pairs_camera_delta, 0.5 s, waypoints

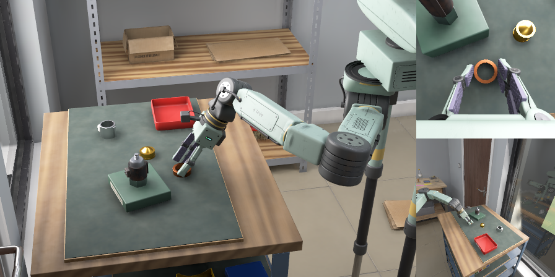R -66 67 1683, -54 74 41, -7 -53 85, 49. Camera 985, 0 -85 -53

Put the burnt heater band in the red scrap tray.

position x=+0 y=+1 z=+0 rotation rx=+0.0 ry=+0.1 rz=-0.1 grip=+16
